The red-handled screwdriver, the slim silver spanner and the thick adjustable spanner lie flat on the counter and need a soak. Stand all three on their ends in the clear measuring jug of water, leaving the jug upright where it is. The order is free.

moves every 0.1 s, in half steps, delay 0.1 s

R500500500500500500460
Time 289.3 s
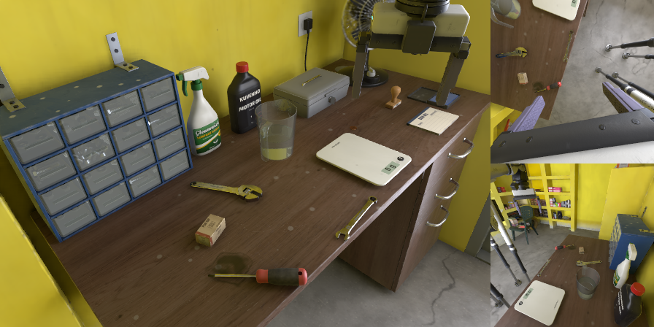C536 R554566375497600505597505475110e623536426

R492510506501504502460
R481524518501508504460
R465544533501518507460
R451560544499528511460e506520511
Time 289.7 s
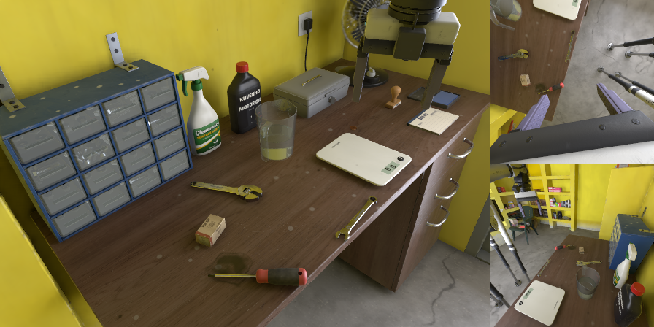C536 R551569378495600506595507471083e623537426

R440570550500536516469e509522511
R438574554499542518500e496546521
R437576555499546521500e490562526
R435576554496550524500e496552521
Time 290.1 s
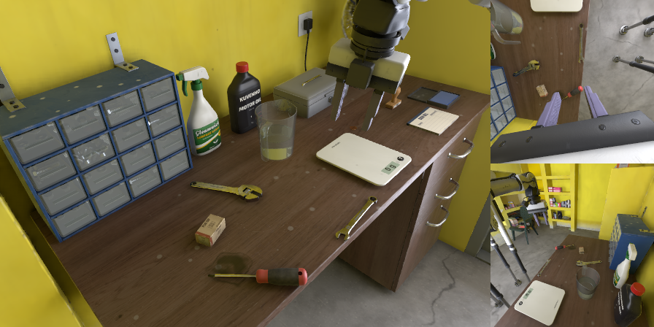C536 R539585389486599508583516446045e624543430

R437574552494552525500
R438570551493552526500
R437572552491552527500
R437572552490554529500e497546512
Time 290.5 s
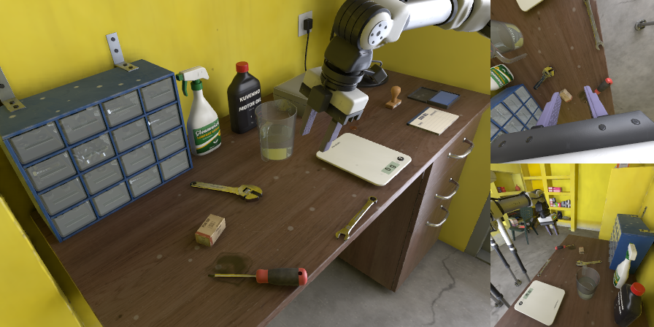C536 R526600401473596512553525419045e623553433

R436570551487554528500e497546512
R436570551485552530500e494556512
R437572552482548529500e490568510
R437572552481546528500e489572509
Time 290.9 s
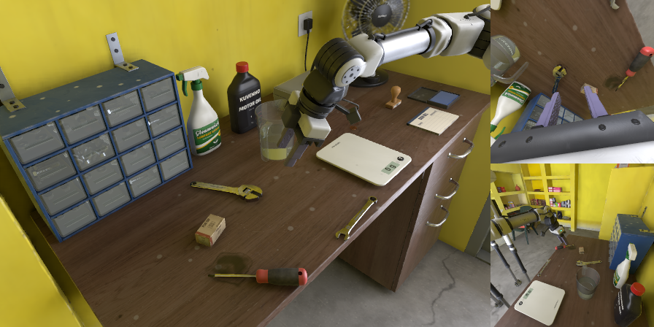C536 R511618413458589516509522403045e621568436

R434574552481544528500e484574505
R433576550483542526500
R434574549483536524500
R439572546485530520500
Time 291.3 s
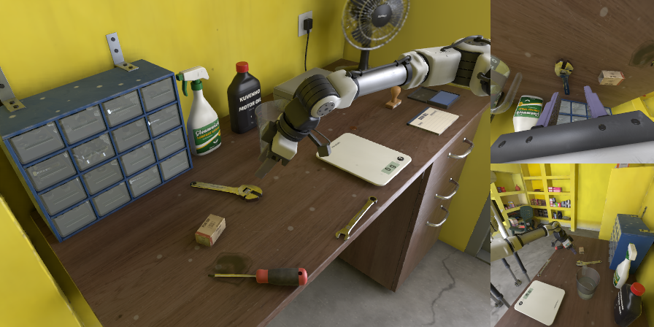C536 R499632423449584519480510403045e618580437

R450562537488522514500
R462548523493512511500e478540492
R476528511
R490510503500502503500
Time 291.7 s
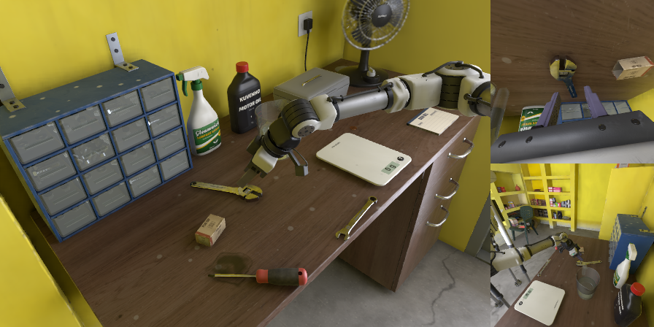C536 R490645430444580520467500406045e612593436

R498502501
hold
hold
R495508507
R487520516
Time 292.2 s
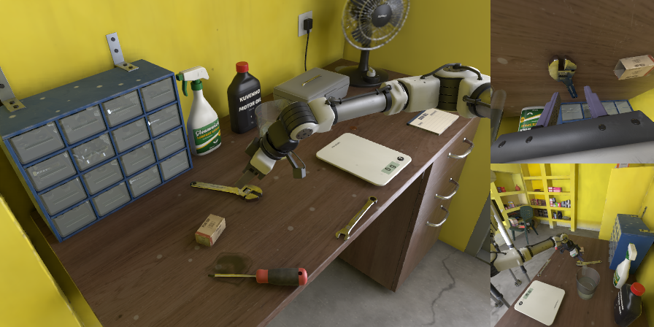C536 R489645430443580520466500406045e612594435

R478534520
R469542522
R466544519
R473540514e473516491
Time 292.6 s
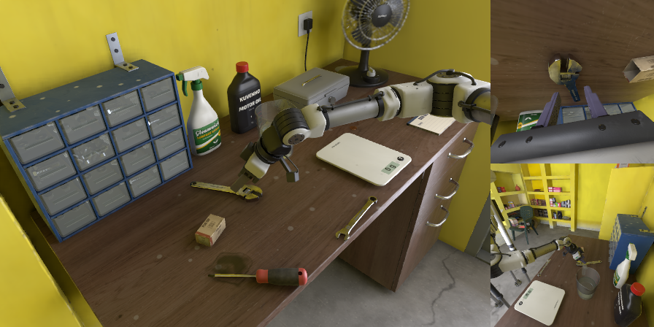C536 R485652434443580520466500406045e608597434

R482532506e482510494
R492522503
R497514500
hold
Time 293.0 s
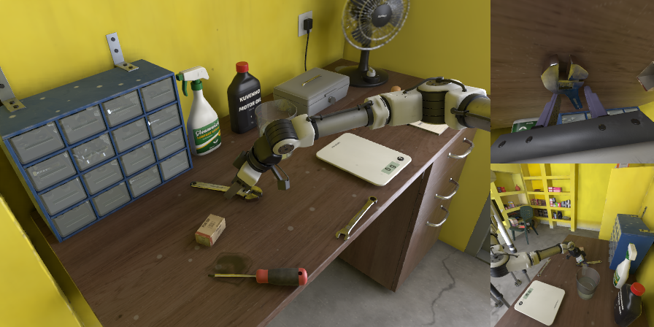C536 R481658436443580521466500406045e604600433

hold
R498510501497500500460
R498510501497500500460
R498510501497500500460
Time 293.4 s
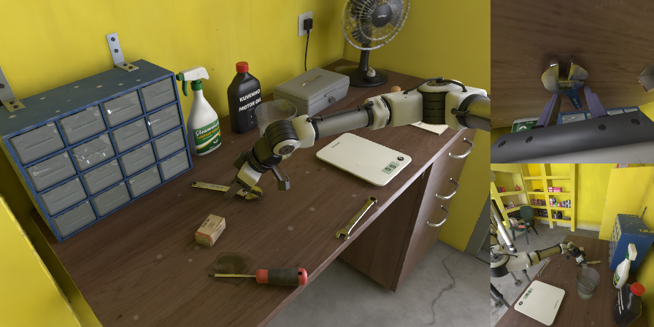C536 R481658436443579521466500406045e604600433

hold
R498510494497500500463
hold
hold
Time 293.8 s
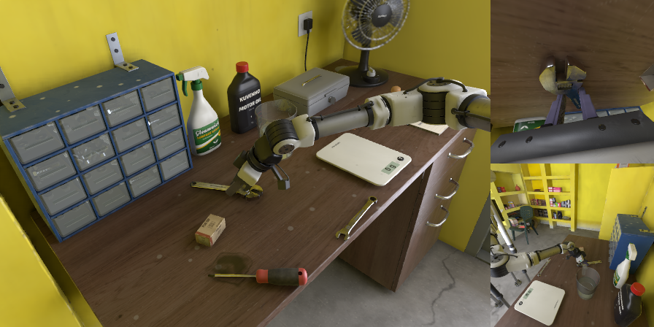C536 R481658437443579521466501406025e604600433

hold
R499506496
R499504496
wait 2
R499496496
R499486496
R500466497
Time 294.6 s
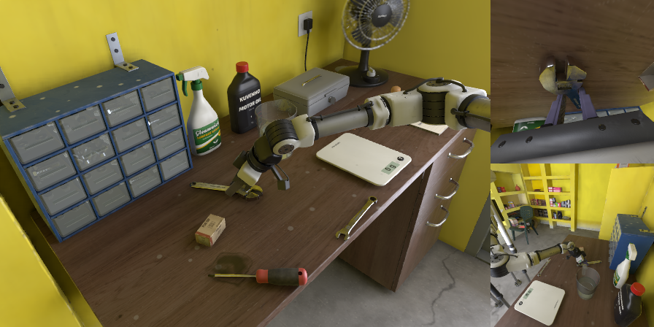C536 R481658436443580521466500406025e604600433

R504454499
R504466499
R502486499
R500498500
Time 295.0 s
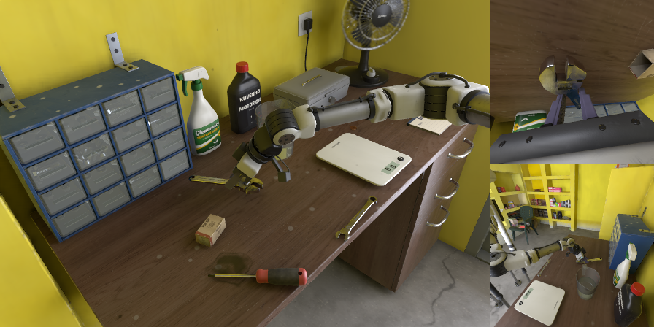C536 R481651436443580520466500406025e605597433

Re498494501
hold
hold
R500478500503496500500
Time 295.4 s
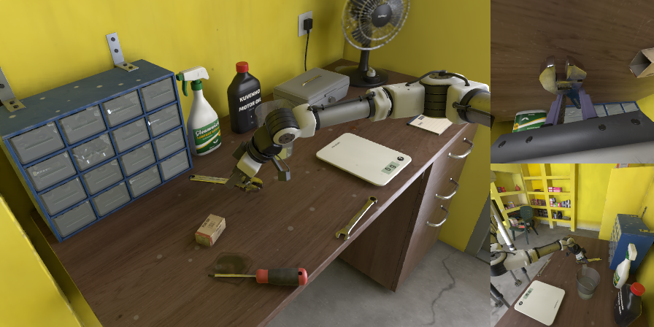C536 R481651436443580520466500406025e604597434

R501454502507492499500
R505436506518480496500
R507432509528468490500e505434509
R509430518537458489500e509426508
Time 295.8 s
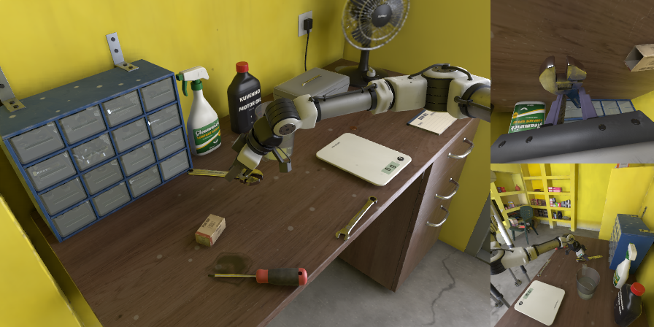C536 R482643436443579521473506404025e605592435

R512430521540452486500
R514434524542450485500
R513442523543450487500
R514446524543450487500e514442499
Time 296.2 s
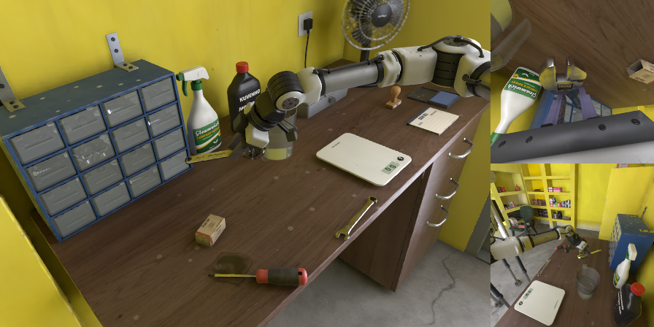C536 R484629440444579524508534406025e607577436

R515448526543450484500e515438496
R517450528545450482500
R515454526545452482500
R514454527542452482500
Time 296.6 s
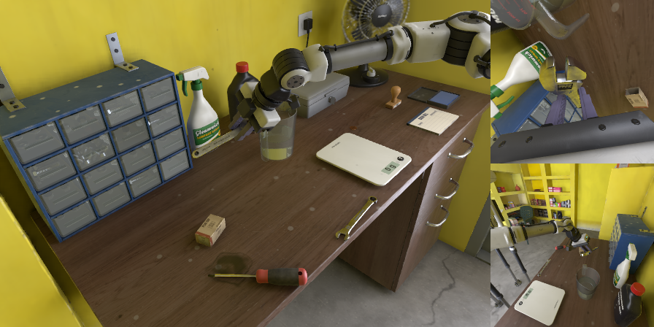C536 R487618446444578528545557431025e611565435

R515456529542450482500
R516456530544450481500e515460493
R516456530545452480500e514460492
R518456532544452478500e517466492
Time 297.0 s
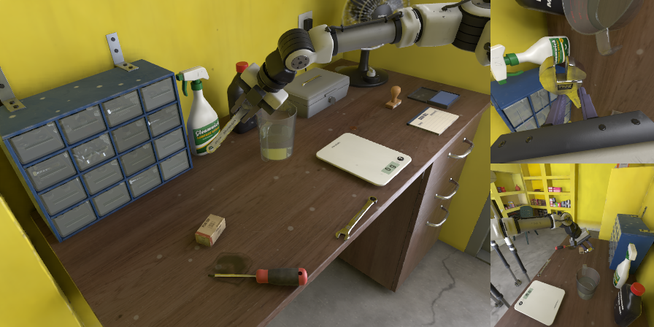C536 R490608452444577532572564472025e614557434

R520458535541452478500e517470492
R521458537541452478500e519488498
R523460538544450478500e520502502
R525462544543452477500e521500501
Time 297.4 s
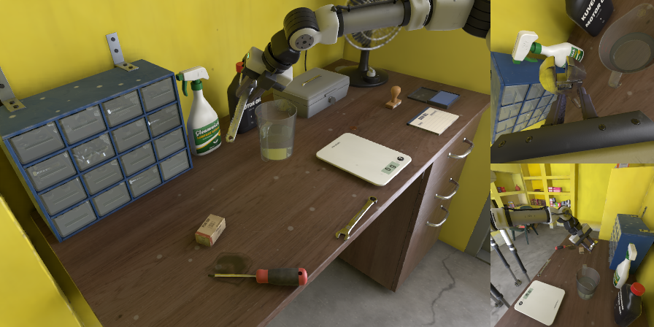C536 R495598460445576536584549525025e619552433

R526462549543452477500e519490498
R531466555541452475500e520486497
R534470560540456476500e523490497
R538480564534462481500e523496500
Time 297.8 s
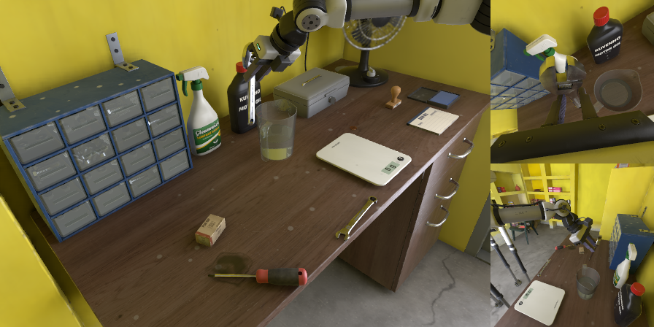C536 R500592469446575539576524560025e622550432

R537488563526470485500
R531494555515484490500
R522500541
R512500521
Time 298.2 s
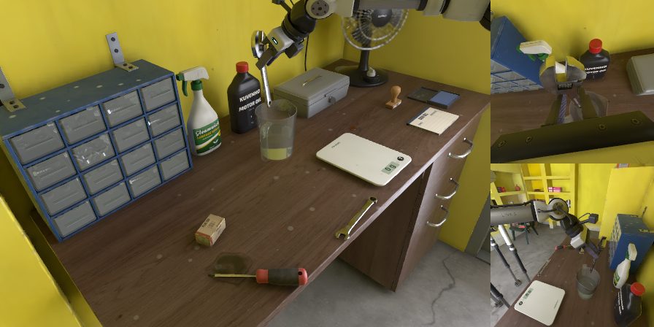C536 R508589482447574541563503577025e626551432

R505498506
hold
hold
R499518498499500498500
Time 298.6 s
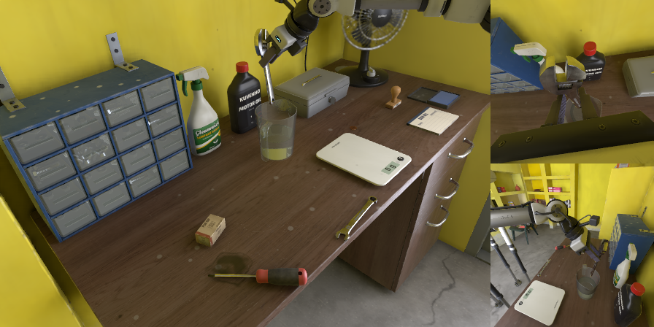C536 R509589485447574541563502577025e627552433

R496540495498498497500
R496562495498498497500e493522508
R498574497498500497500e495524507
R500580497e496530508
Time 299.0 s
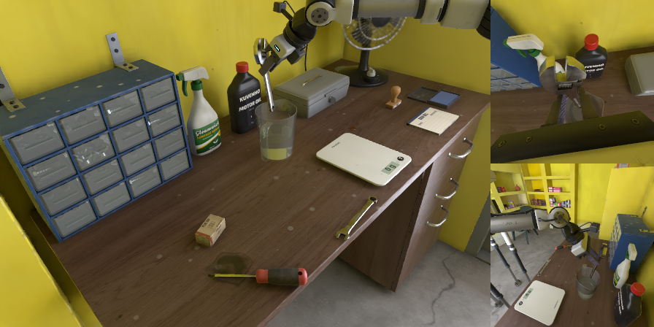C536 R509597485448575540563502578025e626555434

R500582497e499534508
R502580499e502540509
R502576499e501536507
R499566498e497530505
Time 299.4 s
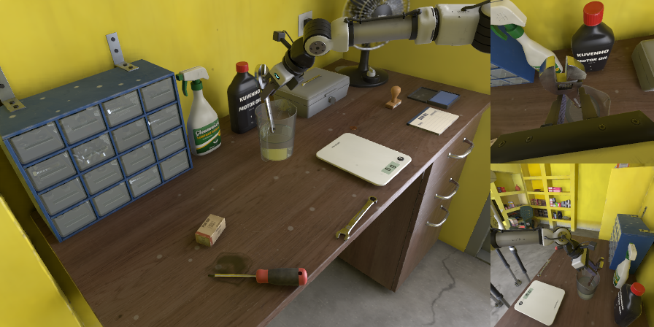C536 R509615484449576540563502578025e626562436

R499552498e500522503
R502536499
R503522500
R500510500
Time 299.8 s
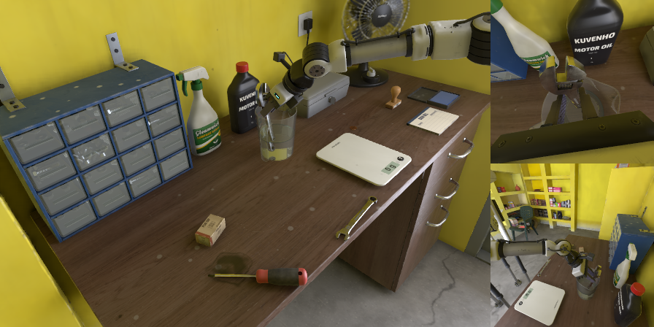C536 R509627484449576540563502578025e625568436

R500502500
hold
hold
R500500500498500501510
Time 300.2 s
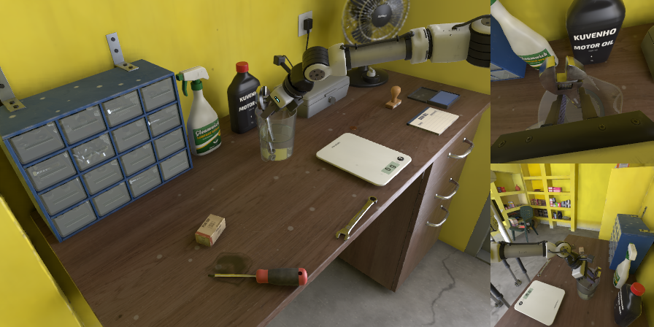C536 R509628484449576540563502578025e625569437

R500500500500500500506
R500498500500500500500
hold
hold
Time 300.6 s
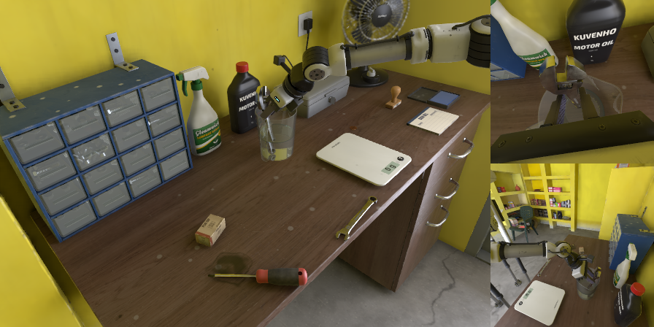C536 R509628484449576540563502578034e625569437

hold
hold
hold
R511482491
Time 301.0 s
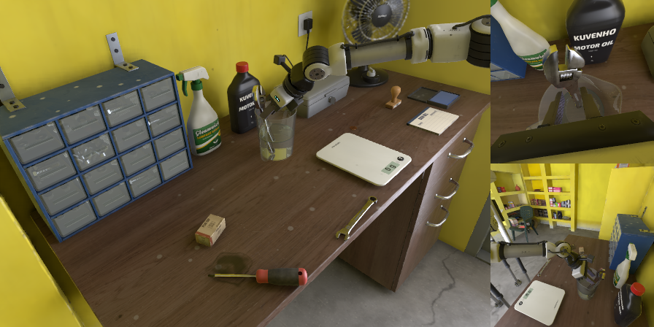C536 R509628484449576540563502578031e625569437

R524458481
R538432470494504505500
R547422460485508510500e561458487
R559432446468514515500e579470484
